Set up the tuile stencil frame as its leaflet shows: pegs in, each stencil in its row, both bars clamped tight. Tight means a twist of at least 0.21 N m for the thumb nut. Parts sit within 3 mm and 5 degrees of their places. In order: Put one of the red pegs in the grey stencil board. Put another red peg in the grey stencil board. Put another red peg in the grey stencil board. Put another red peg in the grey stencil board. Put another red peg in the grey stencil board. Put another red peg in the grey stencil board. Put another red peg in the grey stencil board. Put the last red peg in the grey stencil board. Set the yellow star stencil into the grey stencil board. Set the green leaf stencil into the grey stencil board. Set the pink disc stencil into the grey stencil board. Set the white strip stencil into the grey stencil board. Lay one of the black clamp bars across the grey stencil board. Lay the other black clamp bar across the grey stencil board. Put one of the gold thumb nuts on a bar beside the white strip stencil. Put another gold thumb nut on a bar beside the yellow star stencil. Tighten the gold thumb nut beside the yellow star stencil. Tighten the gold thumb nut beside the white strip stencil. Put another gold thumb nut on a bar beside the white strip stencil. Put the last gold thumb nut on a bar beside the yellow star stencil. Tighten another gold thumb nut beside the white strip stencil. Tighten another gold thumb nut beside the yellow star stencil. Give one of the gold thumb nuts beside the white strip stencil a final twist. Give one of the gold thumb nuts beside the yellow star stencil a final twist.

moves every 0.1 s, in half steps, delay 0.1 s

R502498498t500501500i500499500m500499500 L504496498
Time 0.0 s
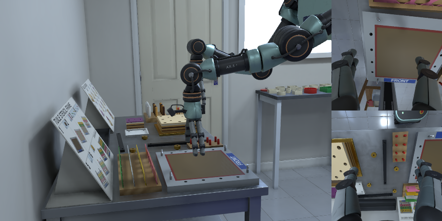C511 R535554608500600500516500401126t500425646i512574647m488574647e610521620 L521575506500600500484500599126t500575645i512426647m488426647e597495496

R500506494t500509500i500491500m500491500
R494520488t500512500i500488500m500488500
R485546475t500511500i500489500m500489500 L506498498
R475570461t500508499i500490499m500490499
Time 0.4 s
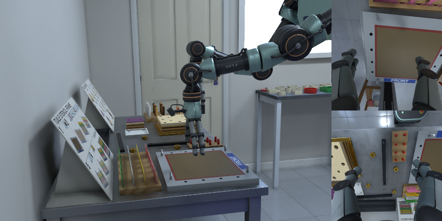C511 R534558607500600500516500401111t500435646i512563647m488563647e610521618 L520575506500600500484500599126t500575645i512426647m488426647e597494496

R470584455t500506500i500489500m500489500
R468588453t500506500i500489500m500489500
R473578459t500506500i500488500m500488500
R483554469t500507500i500489500m500489500
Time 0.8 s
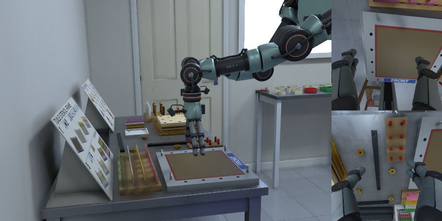C511 R527576598501600500516500401091t500443646i512551647m488551647e607522607 L521575506500600500484500599126t500575645i512426647m488426647e597495496

R493526484t500508500i500489500m500489500
R500510494t500508500i500488500m500488500
R502500500t500509500i500488500m500488500
Rt500509500i500488500m500488500
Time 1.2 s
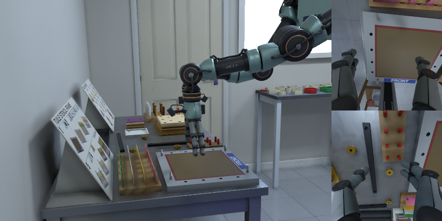C511 R525581595501600500516500401068t500452646i512537647m488537647e605521603 L521575506500600500484500599126t500575645i512426647m488426647e597495496

Rt500509500i500488500m500488500
Rt500511500i500487500m500487500
Rt500512500i500488500m500488500
R504494498t500512500i500494500m500494500
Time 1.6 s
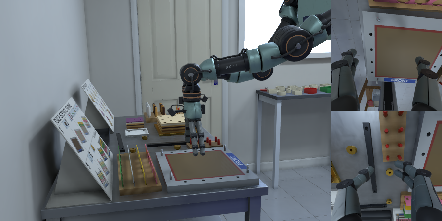C511 R525581595500600500516500401042t500464646i512523647m488523647e605521603 L521575506500600500484500599126t500575645i512426647m488426647e597495496

Rt500513500i500495500m500495500
Rt500513500
Rt500508497i500492497m500492497
Rt500504500i500499500m500499500
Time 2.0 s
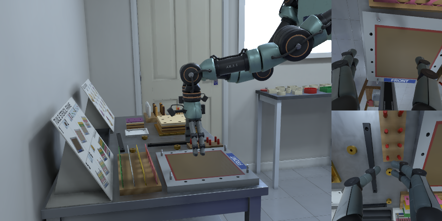C511 R526581595500600500516500401020t500479646i512517647m488517647e605521603 L521575506500600500484500599126t500575645i512426647m488426647e597495496

R502502498t500502500i500501500m500501500
R502514498
R502530496
R500548496500502502500
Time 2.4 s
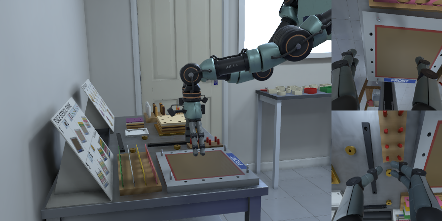C511 R526583595501600500516500401017t500482645i512516646m488516646e605521603 L521575506500600500484500599126t500575645i512426647m488426647e597495496

R500560496
R500554498
R502536500
R502516500
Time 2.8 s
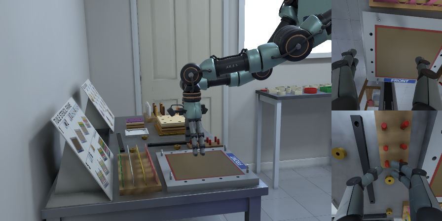C511 R525595594500600500515500401017t500482645i512516647m488516647e604520601 L521575506500600500484500599126t500575645i512426647m488426647e597495496

hold
hold
hold
hold
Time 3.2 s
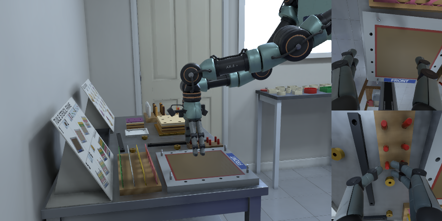C511 R525596594500600500515500401017t500482645i512516647m488516647e603520601 L521575506500600500484500599126t500575645i512426647m488426647e597495496

Rt500505500i500495500m500495500
R504498500
Rt500505500i500495500m500495500
Rt500505500i500495500m500495500
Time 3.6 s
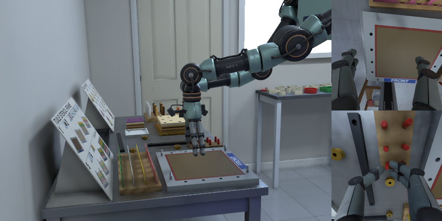C511 R525596594500600500515500401009t500486645i512513647m488513647e603520601 L521575506500600500484500599126t500575645i512426647m488426647e597495496

Rt500505500i500495500m500495500
Rt500503500i500498500m500495500
Rt500499500i500500499m500495500
Rt500504498i500496498m500498499
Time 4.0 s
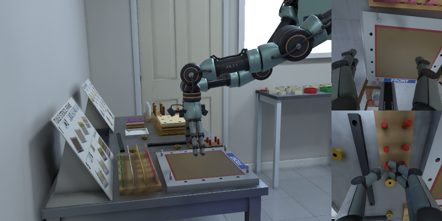C511 R525596594500600500515500401002t500490646i512511647m488507647e603520601 L521575506500600500484500599126t500575645i512426647m488426647e597495496

R502492500t500507497i500493497m500497498
R502476500t500511496i500490497m500496497
R504454500t500509496
R504428498i500489496
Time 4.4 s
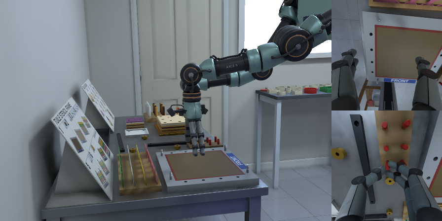C511 R525593594500600500515500401000t500492645i512511647m488503645e604521602 L521575506500600500484500599126t500575645i512426647m488426647e597495496

R502414498500506500500m500498499
R502424498498522500500i500488495
R500444498496542502500
R498472496494564502500
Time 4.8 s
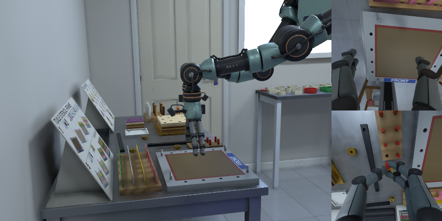C511 R525578594499600499504499400000t500493645i512511647m488503644e605521603 L521575506500600500484500599126t500575645i512426647m488426647e597495496

R496490496492578502500
R496496496492586502500
R496498494490588500500
R496498494490582500500
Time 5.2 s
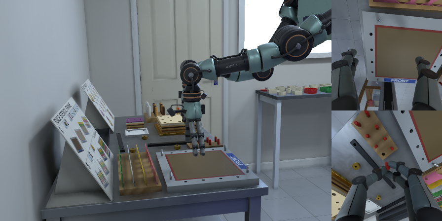C511 R524576593496600495450494413000t500493645i512511647m488503644e606522605 L521575506500600500484500599126t500575645i512426647m488426647e597495496

R498498496490574500500
R500498496492556500500
R500496498494536500500
hold
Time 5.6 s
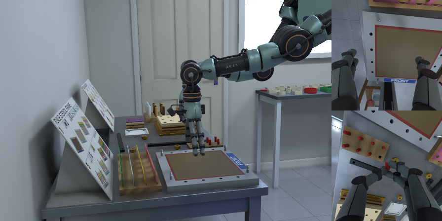C511 R523576593493599491416490446000t500493645i512511647m488503644e606522606 L521575506500600500484500599126t500575645i512426647m488426647e597495496

R502498498500504500500
hold
hold
B502500503
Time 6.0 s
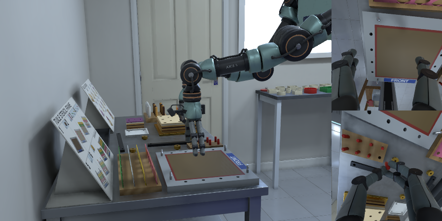C511 R523576593493599491414490450000t500493645i512511647m488503644e607522606 L521575506500600500484500599126t500575645i512426647m488426647e597495496

Rt500506498i500487495 B510502514
B522505531
B531508545
B533509548
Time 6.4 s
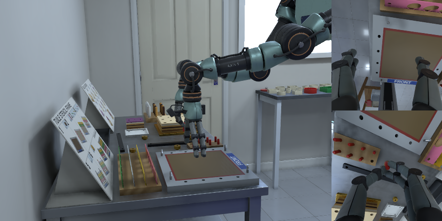C511 R516575583493599490417489445000t500492645i512510647m488503644e600522602 L519574496500600499479500598126t500575645i512426647m488426647e595494491

B528508540
B516504522
hold
hold
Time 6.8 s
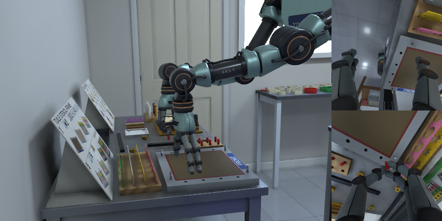C511 R501577560495599491423491437000t500492645i512510647m488503644e583522588 L512577474501600501469499595126t500575645i512426647m488426647e591495478

hold
hold
hold
hold
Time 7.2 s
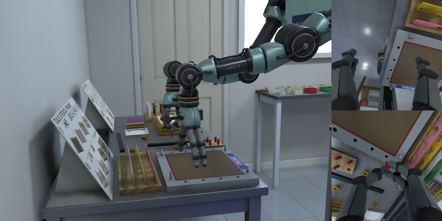C511 R504575564494599490423489437000t500492645i512510647m488503644e584522589 L515574478500600500470500595126t500575645i512426647m488426647e592495479

hold
hold
R510494506
hold
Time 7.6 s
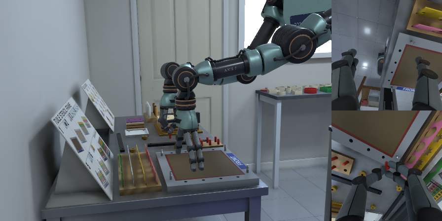C511 R503576562495599490423490437000t500492645i512510647m488503644e584522589 L514575476500600500469500595126t500575645i512426647m488426647e591495478

R502502500
R500516498500500498500 L502498496
R502532498
R506550502500500496500
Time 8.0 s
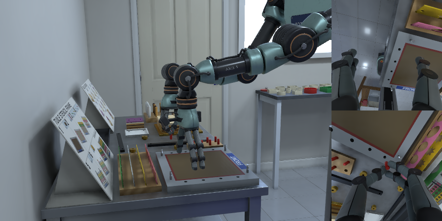C511 R503578563495599490423490437000t500492645i512510647m488503644e584522589 L514575477500600500470500595126t500575645i512426647m488426647e591495478

R508556504
R506546502
R504528500
R502512500
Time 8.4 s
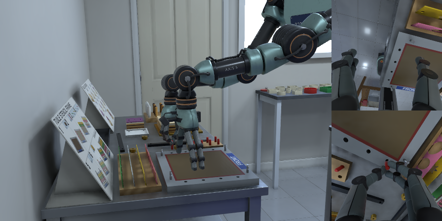C511 R504589564497599490423491437000t500492645i512510647m488503644e583522588 L514575477500600500469500595126t500575645i512426647m488426647e591495478

hold
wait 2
R502498498
R500498496
R498502494502502500500
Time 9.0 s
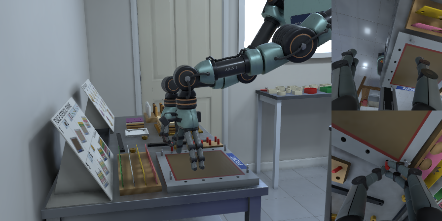C511 R504590564497599490423491437000t500492645i512510647m488503644e583521588 L514575477500600500470500595126t500575645i512426647m488426647e591495478

R500506496
R502508498
R502508500
R504510500
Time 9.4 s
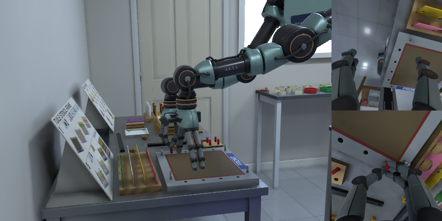C511 R503592563497600491422492438000t500492645i512510647m488503644e582521586 L514575477500600500470500595126t500575645i512426647m488426647e591495478

R504510500
R504508500
R502508500
R502510498
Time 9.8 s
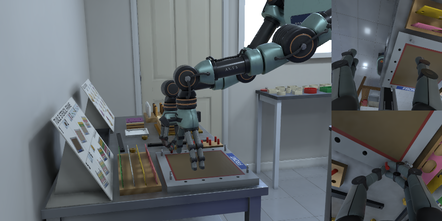C511 R503594563497600491422492438000t500492645i512510647m488503644e582521586 L514575477500600500470500595126t500575645i512426647m488426647e591495478

R502508498
hold
hold
Rt500505498i500491496
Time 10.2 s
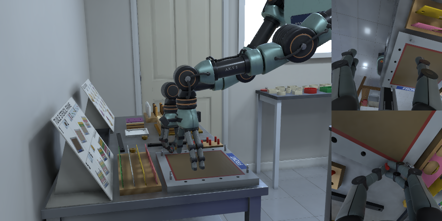C511 R503596563497600491422492438000t500492645i512510647m488503644e582520586 L514575477500600500470500595126t500575645i512426647m488426647e591495478

Rt500501499i500497499m500499500
R502500500t500499500i500501500m500501500
Rt500498500i500502500m500503500
Rt500496500i500503500m500504500
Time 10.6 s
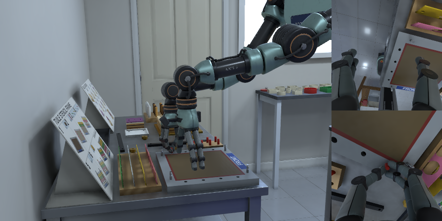C511 R503596563497600491422492438000t500491645i512511647m488503644e581520586 L514575477500600500470500595126t500575645i512426647m488426647e591495478

Rt500495500i500504500m500506501
Rt500493500i500505499m500509501
Ri500503499m500509502
hold
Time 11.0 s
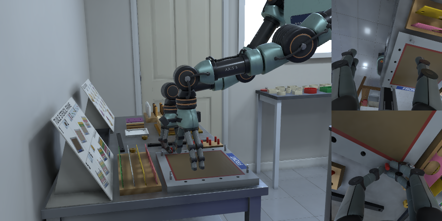C511 R503596563497600491422492438009t500485645i512515647m488509645e581520586 L514575477500600500469500595126t500575645i512426647m488426647e591495478

Rm500504501
R502494500m500503501
R502480500
R504462500
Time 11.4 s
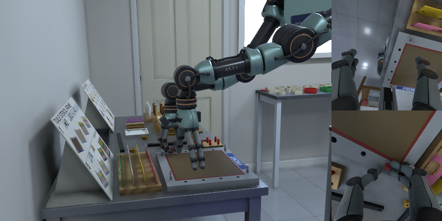C511 R503596563497600491422492438017t500482645i512517647m488515646e581520586 L514575477500600500470500595126t500575645i512426647m488426647e591495478

R510444504500502500500
R516436511502506500500
R529446523502514498500
R545464538502524496500
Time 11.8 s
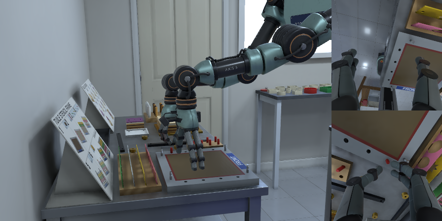C511 R504586564496600492421492439017t500482645i512517647m488516647e584522588 L514575477500600500470500595126t500575645i512426647m488426647e591495478

R562482556504536494500
R576492567506542494500
R580498571506544494500
R576498567508542494500
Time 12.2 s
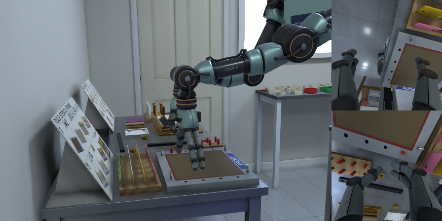C511 R516581575498600495409496459017t500482645i512517647m488516647e595526599 L514575477500600500470500595126t500575645i512426647m488426647e591495478

R558498550506532496500
R535498529504520498500
R518498513502510498500
hold
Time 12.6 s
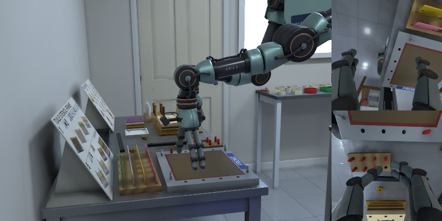C511 R528581586499600500402499481017t500482645i512517647m488516647e604527610 L514575477500600500470500595126t500575645i512426647m488426647e591494478

R502498498
hold
R504500500
R504512500
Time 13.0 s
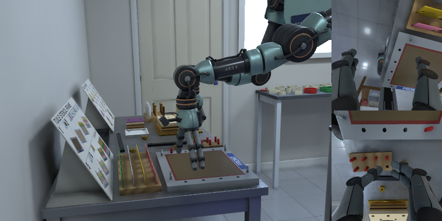C511 R528581586500600500402500483017t500482645i512517647m488516647e605526611 L514575477500600500469500595126t500575645i512426647m488426647e591494478

R502530500
R502550498
R502560498
R502552500
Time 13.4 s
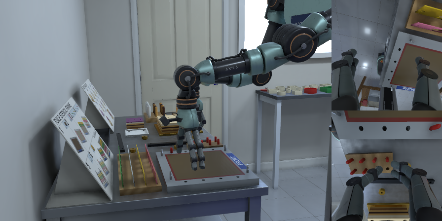C511 R529588586500600500402500482017t500482645i512517647m488516647e605527609 L514575477500600500470500595126t500575645i512426647m488426647e591494478

R502536498
R502516498
hold
hold
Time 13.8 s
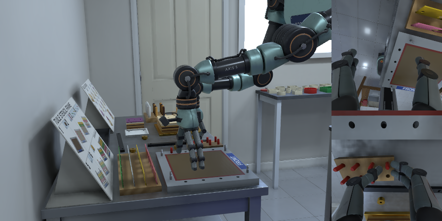C511 R529596586500600500402500482017t500482645i512517647m488516647e605528606 L514575477500600500470500595126t500575645i512426647m488426647e591494478

Rt500501500i500499500m500499500
Rt500505500i500495500m500495500
hold
Rt500505500i500495500m500495500
Rt500505500i500495500m500494500
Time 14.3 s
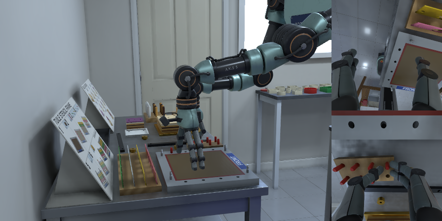C511 R528596586500600500402500482010t500486645i512514647m488513647e605528606 L514575477500600500470500595126t500575645i512426647m488426647e591494478

Rt500505500i500495500m500495500
Rt500502500i500498500m500494500
Rt500502499i500498499m500499499
Rt500505497i500495497m500497498
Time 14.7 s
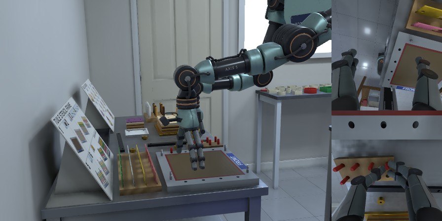C511 R528596586500600500402500482002t500489646i512511647m488507647e605528606 L514575477500600500470500595126t500575645i512426647m488426647e591494478

R502488500t500509496i500492496m500495497
R502470500i500491496
R502446500
R502422498m500498499
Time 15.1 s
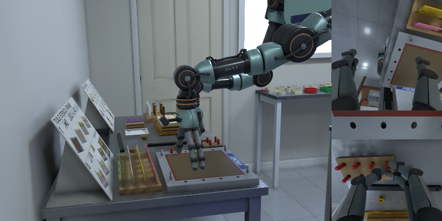C511 R528594586500600500402500482000t500492645i512511647m488503644e605528607 L514575477500600500470500595126t500575645i512426647m488426647e591494478

R498418488
R491432474498502502500i500490496
R482454451496502504500
R470476431496502506500
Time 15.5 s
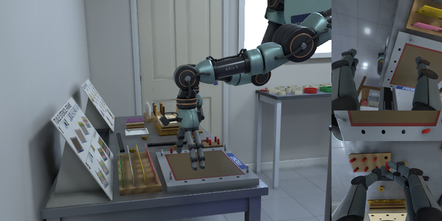C511 R527579584499600499401499483000t500492644i512511647m488502644e604527609 L514575477500600500470500595126t500575645i512426647m488426647e591494478

R469494425494502508500
R470506427494502508500
R480526445496500506500
R487546468498500504500
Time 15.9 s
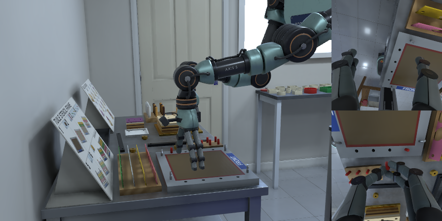C511 R521577570494600495401494485000t500492645i512511647m488502644e600528596 L514575477500600500470500595126t500575645i512426647m488426647e591494478

R496554486
R500548496
R502532498
R502512500
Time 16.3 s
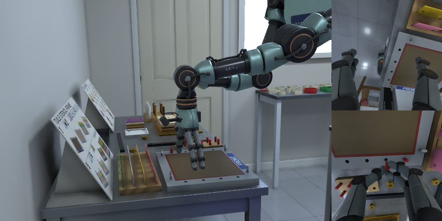C511 R519587565493600494401492485000t500492645i512511647m488502644e599528591 L514575477500600500470500595126t500575645i512426647m488426647e591495478

hold
hold
hold
R504500498
R504506498
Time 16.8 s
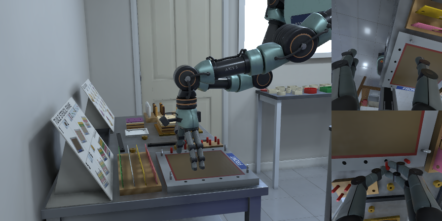C511 R518589565493600494402492485000t500492645i512511647m488502644e600528591 L514575477500600500470500595126t500575645i512426647m488426647e591495478

R504510496502500500500
R502510498
R502508498
R502508500
